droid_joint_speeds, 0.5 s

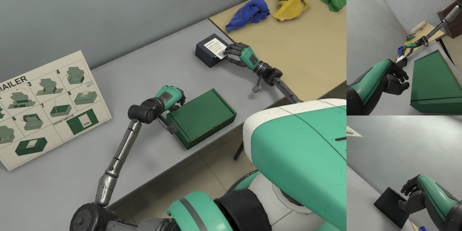R joints 33 32 -13 47 -23 49 51, 665 -342 877, 83 37 -42, 33 29 90, 21, tips 15 29 124, 21 65 126, 5 64 125, -13 65 121, -27 67 109. L joints 49 43 -53 107 80 -42 -24, 493 4 939, 16 -37 -91, -37 84 -41, 4, tips 15 -37 124, 21 -57 126, 4 -57 125, -12 -58 122, -28 -60 109. Torso joints 268. Base. Camera 14 300 1777, 45 -26 -85, -47 -88 2

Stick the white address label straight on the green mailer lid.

[0.14, -0.06, -0.04, -0.19, -0.02, 0.06, -0.03, 0.79, 0.000, 0.000, 0.000, 0.000, 0.000, 0.000, 0.000, 0.000, 0.000, 0.000, 0.000, 0.000, 0.000, 0.000, 0.000, 0.00, 0.00, 0.00, 0.00, 0.00, 0.00, 0.00, 0.95, 0.000, 0.000, 0.000, 0.000, 0.000, 0.000, 0.000, 0.000, 0.000, 0.000, 0.000, 0.000, 0.000, 0.000, 0.000, 0.000, 0.000, 0.000, 0.000]
